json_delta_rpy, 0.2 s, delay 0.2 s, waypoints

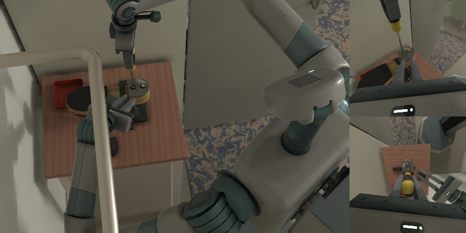R 614 39 347, 0 0 -100, -69 73 0, 31. L 571 95 218, 33 -73 -60, -91 -42 0, 18. Base. Camera -95 530 1586, 34 -33 -88, -68 -73 1

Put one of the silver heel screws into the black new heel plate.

{"right": {"position": {"x": -18.1, "y": -56.7, "z": 50.6}, "rotation": {"roll": -0.2, "pitch": -0.4, "yaw": -16.0}, "grip": 0.00}, "left": {"position": {"x": 15.7, "y": -55.9, "z": 0.8}}, "base": {"forward": 0.0, "left": 0.0, "turn_left": -0.1}}
